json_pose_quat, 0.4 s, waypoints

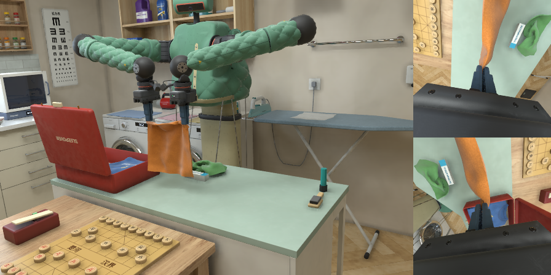R 709 204 1109, 0 1 -100, 100 0 0, 3. L 706 395 1109, 0 0 -100, -100 -1 0, 4. Base. Camera 1761 1262 1375, -78 -57 -24, -58 81 -5
{"right": {"position": [0.709, 0.204, 1.109], "rotation": [0.003, -0.706, -0.708, -0.001], "gripper": 0.003}, "left": {"position": [0.706, 0.395, 1.109], "rotation": [0.001, 0.709, -0.705, 0.000], "gripper": 0.004}, "base": [0.000, 0.000, 0.000]}

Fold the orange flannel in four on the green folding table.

{"right": {"position": [0.707, 0.207, 1.109], "rotation": [0.002, -0.705, -0.709, -0.001], "gripper": 0.002}, "left": {"position": [0.705, 0.397, 1.109], "rotation": [0.002, 0.708, -0.706, 0.001], "gripper": 0.000}, "base": [-0.010, 0.034, 0.000]}
